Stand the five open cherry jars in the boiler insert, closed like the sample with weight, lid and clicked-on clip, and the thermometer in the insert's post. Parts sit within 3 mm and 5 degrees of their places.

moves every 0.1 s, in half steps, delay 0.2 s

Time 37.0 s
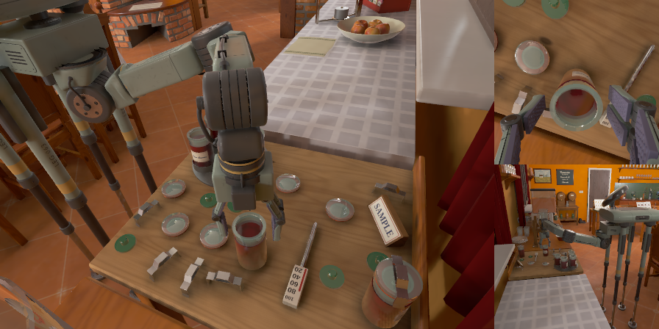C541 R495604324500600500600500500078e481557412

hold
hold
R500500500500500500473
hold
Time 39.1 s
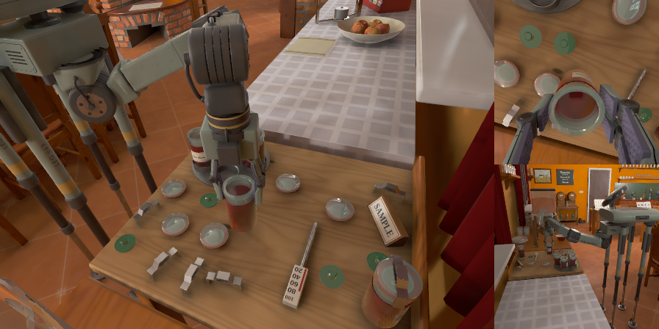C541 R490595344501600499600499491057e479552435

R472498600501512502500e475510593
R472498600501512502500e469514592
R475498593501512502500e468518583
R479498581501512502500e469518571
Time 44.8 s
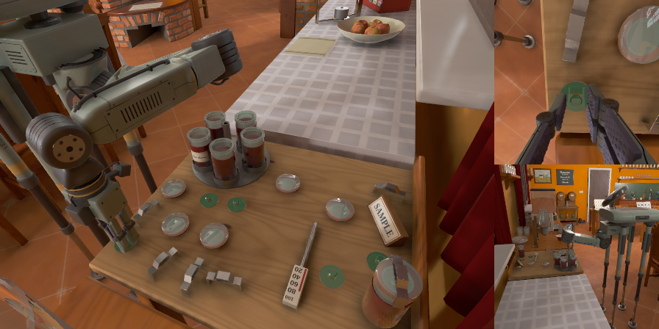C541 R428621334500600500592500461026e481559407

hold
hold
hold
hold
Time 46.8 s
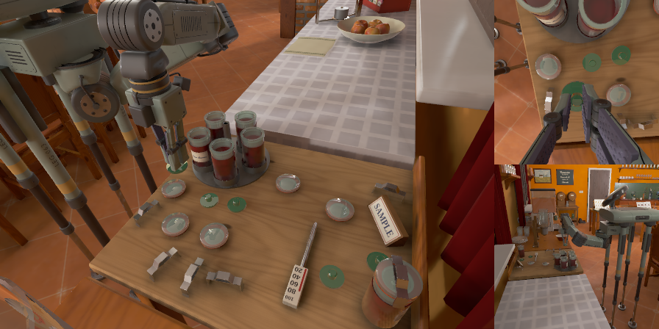C541 R462590363500600500587500450014e476554448

R582500565502508499500e468496566
R581500563500508497500e469496556
R581500567500508497500e466494553
R576500564502508499500e469492543
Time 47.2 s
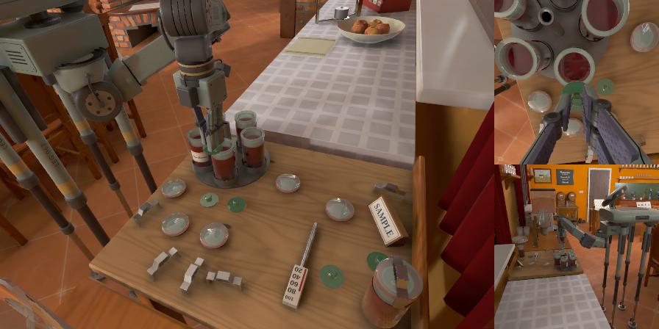C541 R480590377500600500583500444014e469554463

R573500559502508499500e479498532
R560500548500506500500e489510522
R539500531500504500500e495510513
R519500516
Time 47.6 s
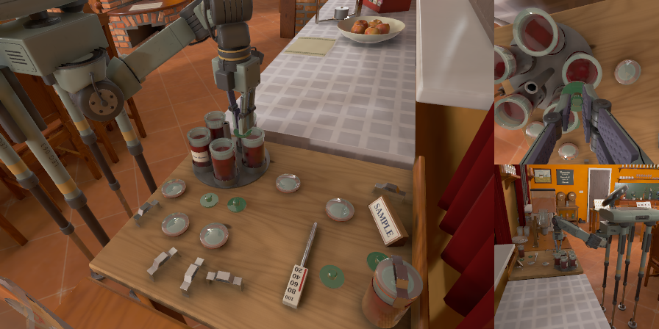C541 R495590390499600499580500440014e464555471

R506500505
hold
hold
hold
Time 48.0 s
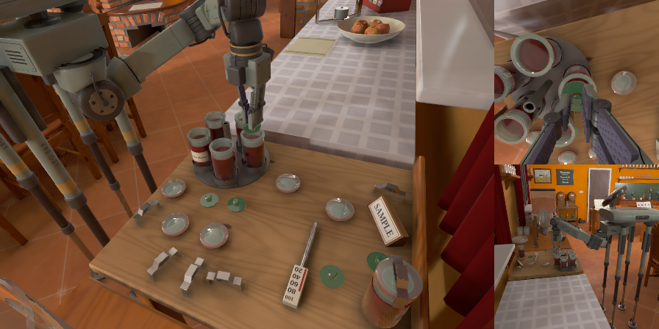C541 R497590392500600500579500439014e464555472

hold
hold
R500500497
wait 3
R499510498
R499520498
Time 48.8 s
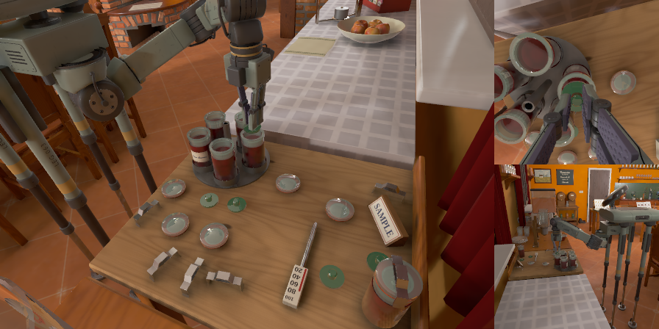C541 R497590391500600500579500439014e464555471

R499524498
R500520500
R500516500
R500512500
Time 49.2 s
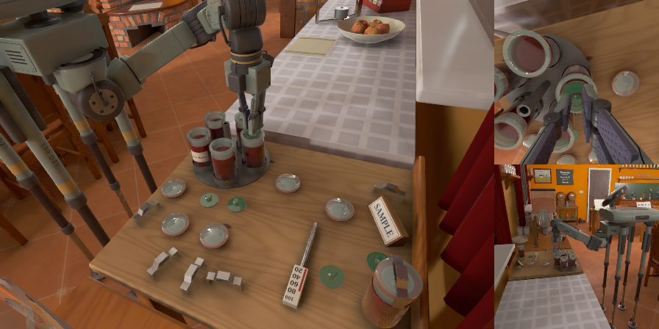C541 R497595391500600500579500439014e465558472

R500506500
R500504500499502498510
R500502500500502500507
R500500500500500500500
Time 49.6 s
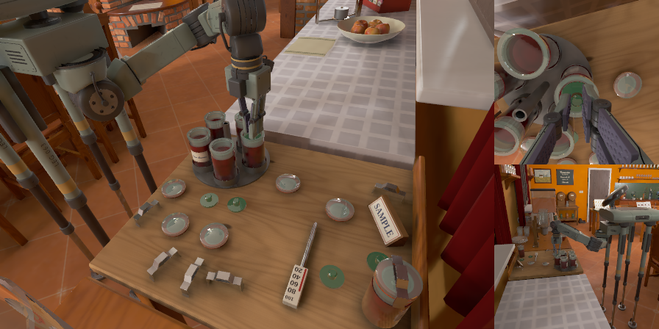C541 R497597391500600500579500439014e465559472

hold
R500498500
R500490497
R503480493500500500519e500482490
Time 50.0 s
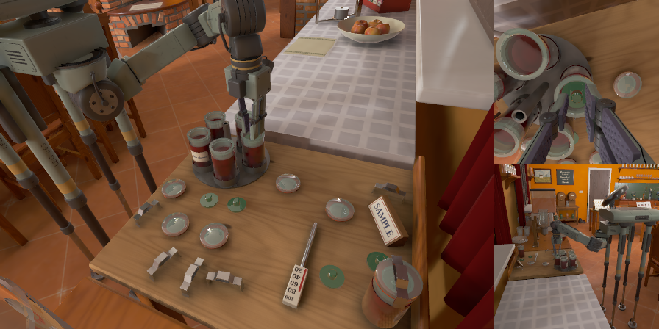C541 R497597391500600500579500439021e465559472

R512472475
R520470452
R530482425
R539494409e541484413
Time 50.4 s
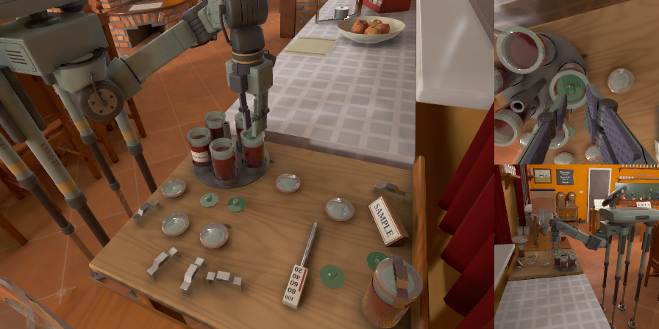C541 R500591386500600500579500439031e467555466

R540500401e538486405
R543500397e535492400
R544500399e530496396
R544500399e523498393
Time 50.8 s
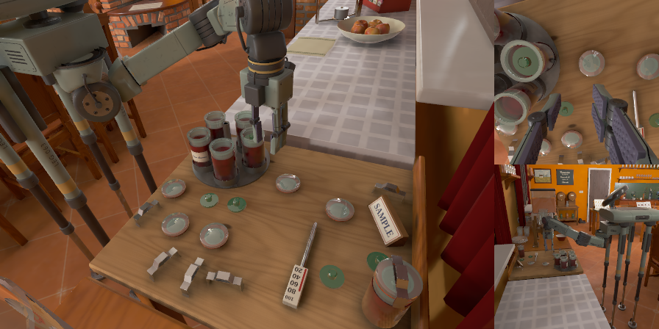C541 R507590368500600500579500439040e474553452

R542506400e518504393
R542514400e512508392
R541530405
R539548409
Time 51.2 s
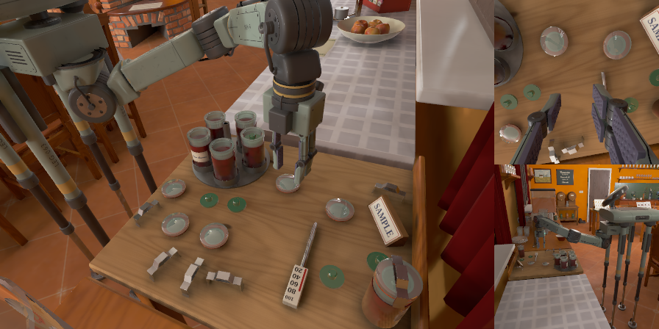C541 R517591343499600500579501439040e480553422

R536564416
R534572420
R534576423
R533572428
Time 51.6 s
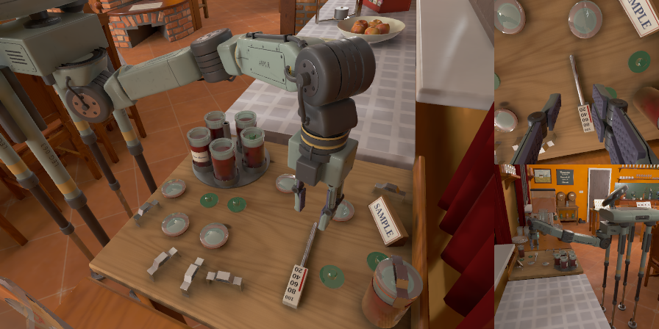C541 R525603325499600500579501439040e480561401

R524556444
R517538461
R510518483
R504506495
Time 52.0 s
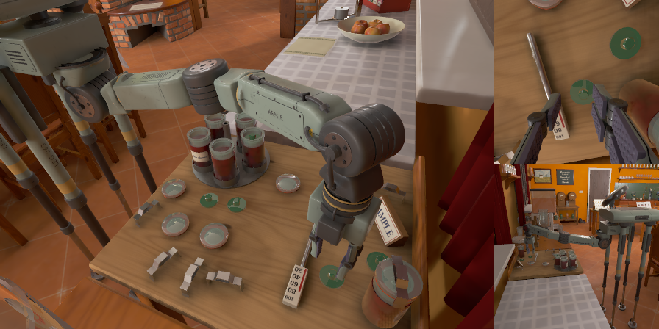C541 R530614313499600500579500439040e477567387

hold
hold
R502510499500500500486
R503518498
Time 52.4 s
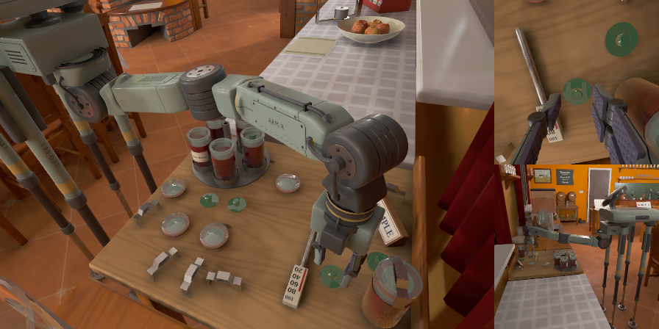C541 R531616312500600500579500439040e476568383

R502520499
R500516500e502500503
R500512500
R500508500
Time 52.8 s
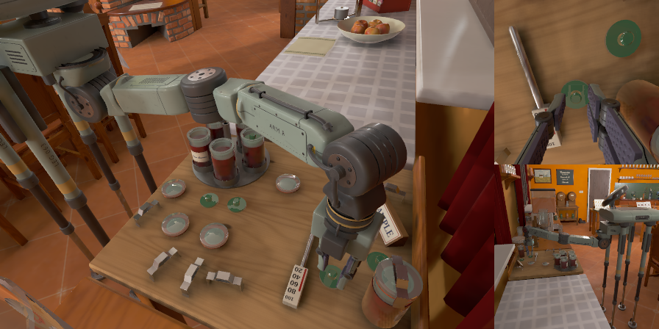C541 R531620312500600500579500439026e476570383

hold
hold
R500500500500500500483
hold
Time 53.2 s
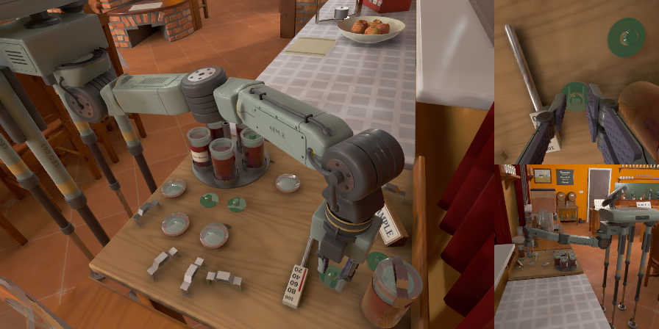C541 R531621312500600500579500439026e476570383

hold
hold
hold
hold
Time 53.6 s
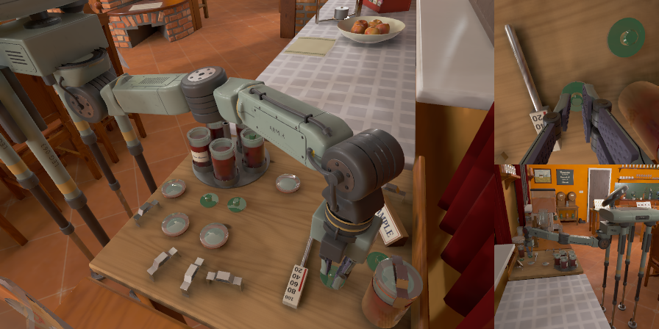C541 R531621312500600500579500439014e476570383

R500498500
R501488502
R499472506
R492448523
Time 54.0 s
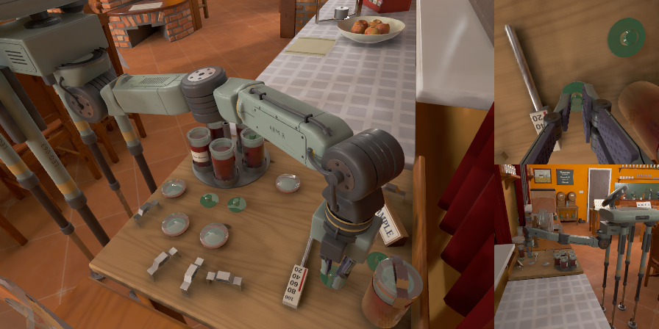C541 R531620312500600500579500439014e476570383

R484426543
R478422559
R473426570e515456585
R471430577e509454589
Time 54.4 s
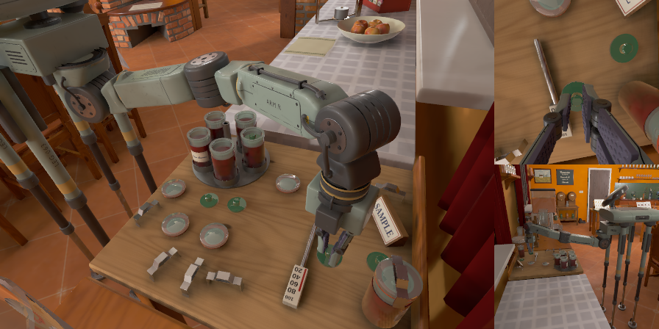C541 R528606320501600499579499439014e479563395

R468432583e504458593
R466448587e501468595
R464462596
R462480600
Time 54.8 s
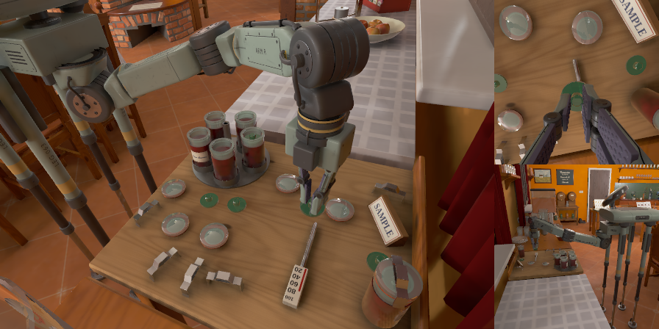C541 R521593337501600499579499439014e480554415

R462492602
R462500602e482496607
R462502602e474496606
R460500604e469502602
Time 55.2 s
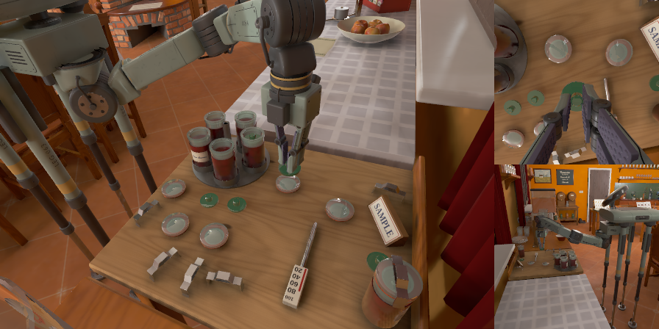C541 R513590359501600499579499439014e478553439

R460502604e463506601
R462500602
R460500604
R462500602
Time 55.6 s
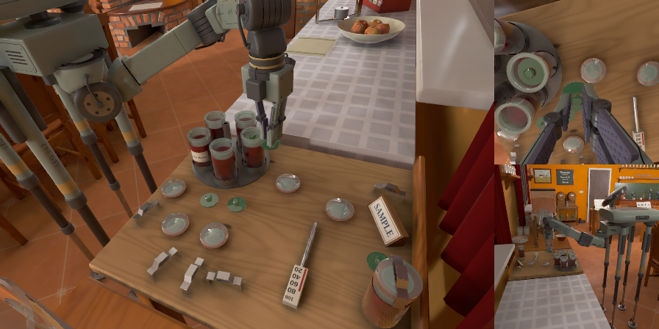C541 R505590380501600499579499439014e470553461

R461502605e439508587
R464500596e424482580
R466500587e426482569
R474500567e447496549
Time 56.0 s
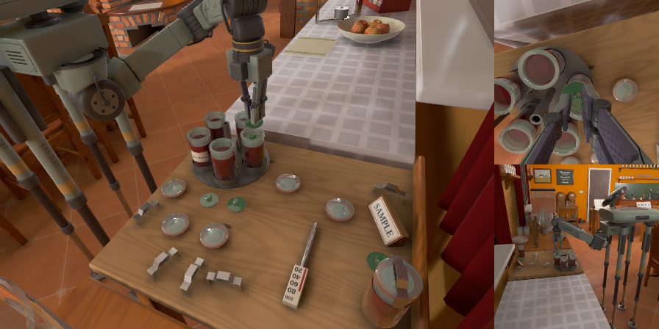C541 R497590402501600499579499439014e457554479

R486502539
R494500516
hold
hold
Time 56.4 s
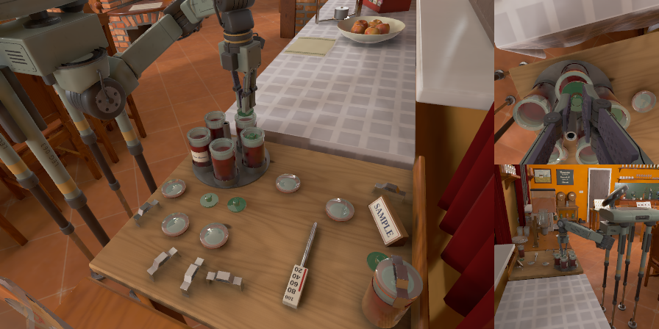C541 R493590411500600500579500439014e449554486

hold
R500512500
R498522501
R498524501
R500520500
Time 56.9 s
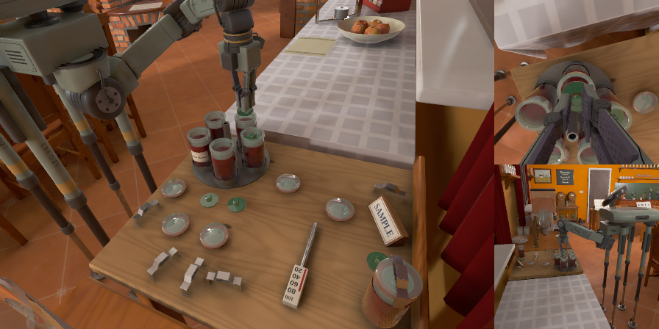C541 R493592412500600500579500439014e449556487

R500516500
R500512500
R500508500
R500504500500500500510
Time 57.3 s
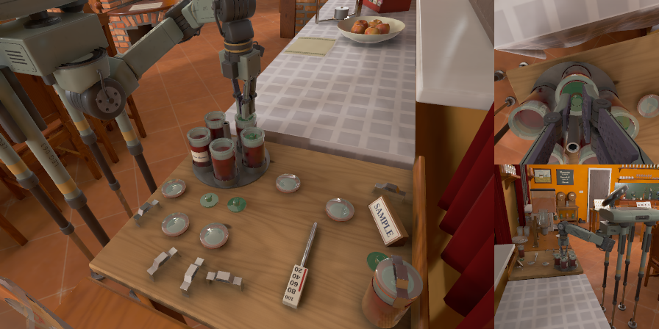C541 R493596412500600500579500439014e449558488

R500502500500500500507
hold
hold
R500498500
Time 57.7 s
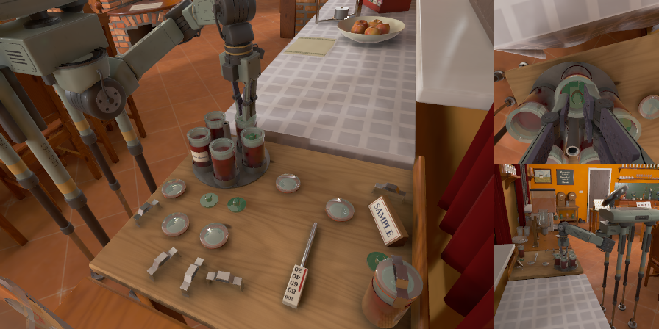C541 R493597412500600500579500439021e449558488

R500486500e496486498
R499474496500500500519
R497460475
R494454450
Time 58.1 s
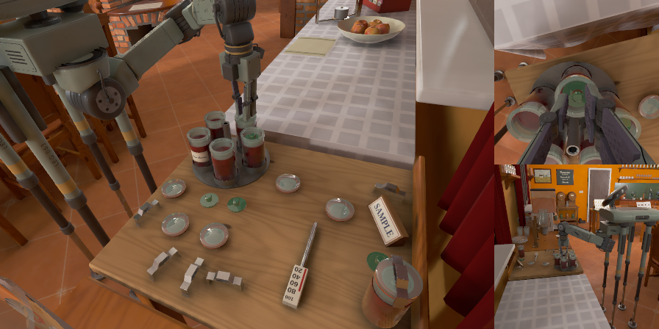C541 R493595412500600500579500439021e449556487

R491466421e535462449
R489482400e543462433
R488496392e549468424
R487500387e550474418
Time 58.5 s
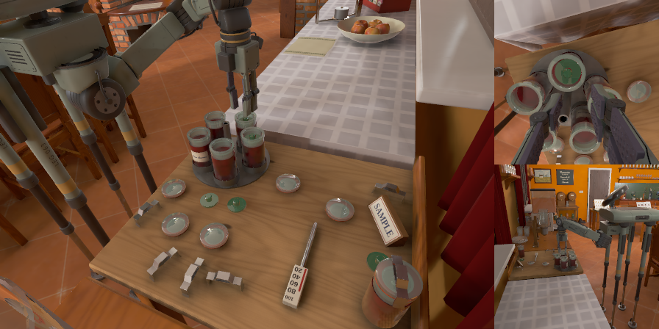C541 R492587402500600500579500439040e454550480

R484502387e545476415
R485506388e552500410
R488524396e556526417
R491548411
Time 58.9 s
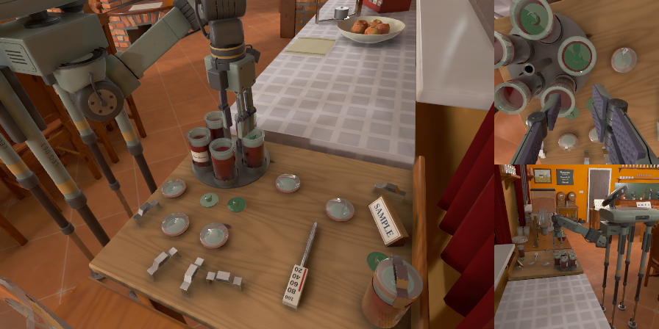C541 R488587375500600501579500439040e467545458

R494572439
R495590465e522536480
R498598487e516540499
R500590497e512538506
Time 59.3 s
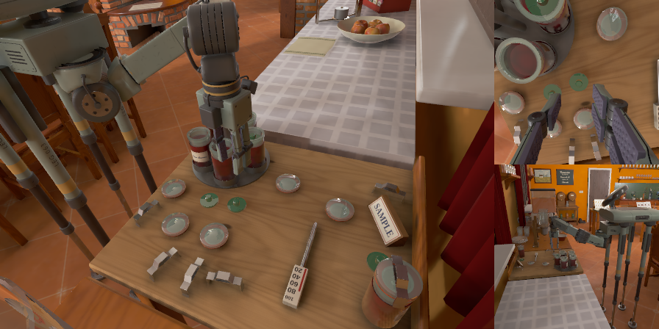C541 R487598358500600501579501439040e476552446

R500562500
R500536500
R501516502
hold
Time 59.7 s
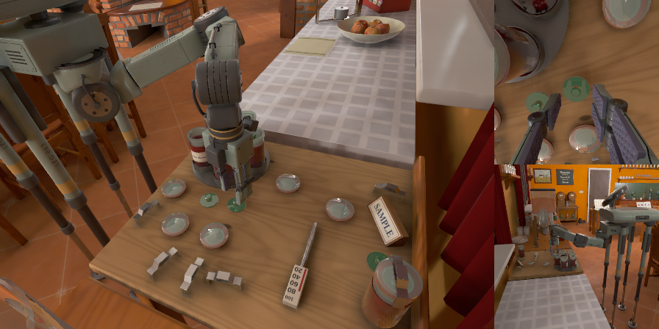C541 R487614357500600500579500439040e477557447

hold
hold
R498508501500500500486
R498516501
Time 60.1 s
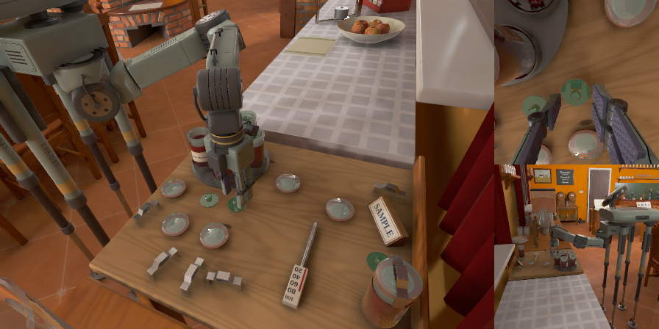C541 R487616357500600500579500439040e478558447

R498518501
R500516500
R500512500
R500508500
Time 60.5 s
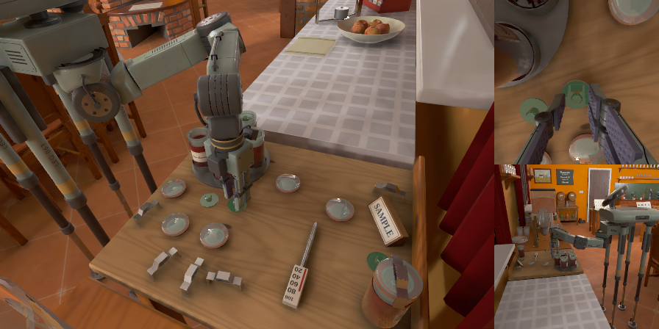C541 R486620358500600500579500439026e478560448

hold
hold
R500500500500500500483
hold
hold
